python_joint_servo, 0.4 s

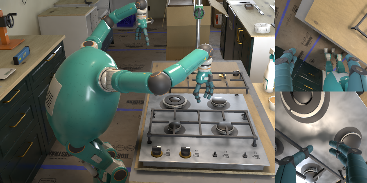R joints 100 107 -60 103 108 -98 9, 435 -448 135, 0 0 -100, 97 25 0, 42, tips 0 -30 145, 12 29 147, -12 29 146. L joints 120 78 -55 104 -66 115 -29, 446 242 231, 0 1 -100, 0 -100 -1, 126, tips 0 75 145, 12 -74 147, -12 -74 147. Torso joints 388. Base. Camera -376 -1555 868, 35 82 -45, 91 -42 -5
right.servo_j([1.738, 1.875, -1.051, 1.796, 1.884, -1.711, 0.155])
right.gripper.move(0.042)
right.move_thumb(0.000, -0.030, 0.145)
right.move_index(0.012, 0.029, 0.147)
right.move_middle(-0.012, 0.029, 0.146)
left.servo_j([2.101, 1.362, -0.954, 1.815, -1.155, 2.004, -0.500])
left.gripper.move(0.126)
left.move_thumb(0.000, 0.075, 0.145)
left.move_index(0.012, -0.074, 0.147)
left.move_middle(-0.012, -0.074, 0.147)
torso.move(0.388)
base.move(0.000, 0.000, 0.000)

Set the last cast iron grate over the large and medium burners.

right.servo_j([1.853, 1.564, -1.073, 1.686, 1.799, -1.772, 0.356])
right.gripper.move(0.041)
right.move_index(0.012, 0.028, 0.147)
left.servo_j([2.105, 1.363, -0.952, 1.813, -1.153, 2.007, -0.500])
torso.move(0.386)
